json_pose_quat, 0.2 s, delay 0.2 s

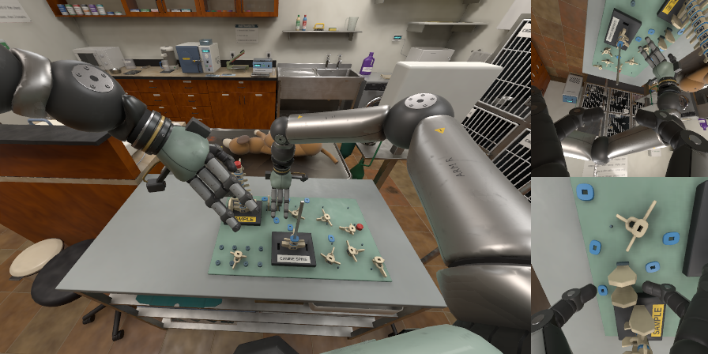R 607 -159 94, 6 -2 -100, -97 23 -7, 58, tips 0 -39 135, 23 103 129, 0 37 137, -23 102 129. L 406 -8 395, 7 -69 -72, 99 11 0, 38, tips 0 29 129, 23 -101 131, 0 -27 131, -23 -101 131. Base. Camera 138 -15 635, 73 -13 -67, -18 -98 0
{"right": {"position": [0.607, -0.159, 0.094], "rotation": [0.020, -0.619, 0.785, -0.026], "gripper": 0.058, "thumb": [0.000, -0.039, 0.135], "index": [0.023, 0.103, 0.129], "middle": [0.000, 0.037, 0.137], "ring": [-0.023, 0.102, 0.129]}, "left": {"position": [0.406, -0.008, 0.395], "rotation": [0.275, 0.619, 0.692, -0.250], "gripper": 0.038, "thumb": [0.000, 0.029, 0.129], "index": [0.023, -0.101, 0.131], "middle": [0.000, -0.027, 0.131], "ring": [-0.023, -0.101, 0.131]}, "base": [0.000, 0.000, 0.000]}

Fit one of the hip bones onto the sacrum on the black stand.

{"right": {"position": [0.606, -0.156, 0.075], "rotation": [0.020, -0.620, 0.784, -0.026], "index": [0.023, 0.102, 0.129], "ring": [-0.023, 0.103, 0.130]}, "left": {"position": [0.406, -0.007, 0.395], "gripper": 0.039, "index": [0.023, -0.103, 0.129], "middle": [0.000, -0.027, 0.130], "ring": [-0.023, -0.103, 0.129]}}
